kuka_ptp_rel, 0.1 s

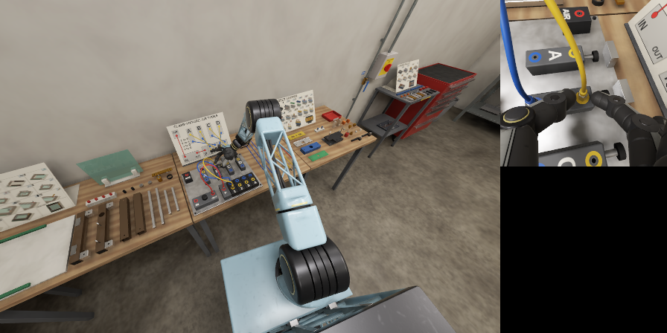R joints 4 67 2 77 58 55 -45, 856 164 947, 4 72 -70, 100 -3 2, 19, tips 0 -22 175, 30 112 167, 0 20 178, -30 110 168. Torso joints 686. Base. Head -17 49. Camera 15 180 1835, 63 -20 -75, -30 -96 0

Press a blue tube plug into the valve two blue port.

PTP_REL {A1 0.59, A2 -0.86, A3 -0.26, A4 0.30, A5 -0.49, A6 0.83, A7 0.19}
GRIP(21.8)
SET_index({index_x 0.0, index_y 4.5, index_z -3.7})
SET_ring({ring_x 0.0, ring_y 3.2, ring_z -2.0})
